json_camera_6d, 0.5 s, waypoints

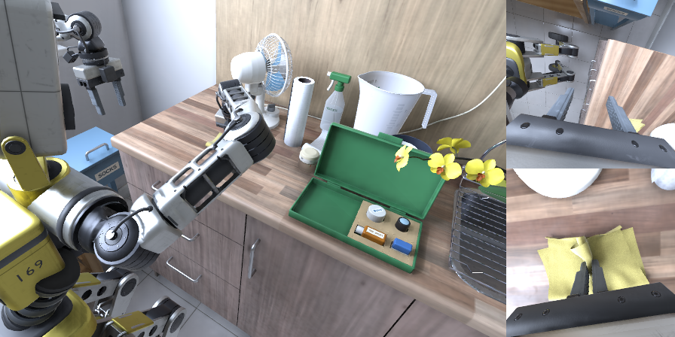R -55 -90 992, 3 61 79, 91 30 -27, 8. L -405 -179 838, 4 82 57, 51 -51 69, 60. Base. Camera 573, 7 -78 -62
{"right": {"position": [-0.055, -0.090, 0.992], "rotation": [0.405, -0.729, 0.552, 0.913, 0.301, -0.274], "gripper": 0.008}, "left": {"position": [-0.405, -0.179, 0.838], "rotation": [-0.857, -0.263, 0.443, 0.513, -0.506, 0.693], "gripper": 0.060}, "base": [0.000, 0.000, 0.000]}

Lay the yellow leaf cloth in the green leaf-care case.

{"right": {"position": [-0.042, -0.163, 0.926], "rotation": [0.405, -0.729, 0.551, 0.914, 0.301, -0.273], "gripper": 0.000}, "left": {"position": [-0.405, -0.179, 0.838], "rotation": [-0.857, -0.263, 0.443, 0.513, -0.506, 0.693], "gripper": 0.060}, "base": [0.000, 0.000, 0.000]}
